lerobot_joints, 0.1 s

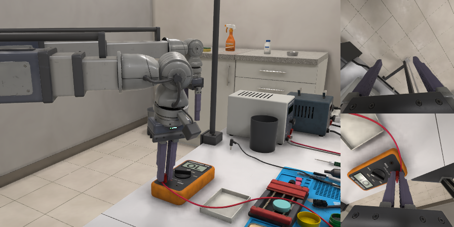R joints 15 32 44 11 -93 -105, 508 -250 51, 0 19 -98, -100 0 0, 8. L joints 0 155 187 0 -90 0, 793 170 46, 0 0 -100, 0 100 0, 80. Torso joints 546. Camera 251 -856 376, 39 88 -27, 91 -41 0
{"right_j1.pos": 15.4, "right_j2.pos": 31.7, "right_j3.pos": 43.6, "right_j4.pos": 10.7, "right_j5.pos": -93.1, "right_j6.pos": -105.0, "right_grip.pos": 10, "left_j1.pos": 0.0, "left_j2.pos": 155.1, "left_j3.pos": 187.3, "left_j4.pos": 0.0, "left_j5.pos": -90.0, "left_j6.pos": -0.1, "left_grip.pos": 100, "t1.pos": 545.6}

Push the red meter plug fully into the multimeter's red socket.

{"right_j1.pos": 15.3, "right_j2.pos": 31.6, "right_j3.pos": 43.5, "right_j4.pos": 10.6, "right_j5.pos": -93.0, "right_j6.pos": -104.8, "right_grip.pos": 0, "left_j1.pos": 0.0, "left_j2.pos": 155.1, "left_j3.pos": 187.2, "left_j4.pos": 0.0, "left_j5.pos": -90.0, "left_j6.pos": -0.1, "left_grip.pos": 100, "t1.pos": 548.6}
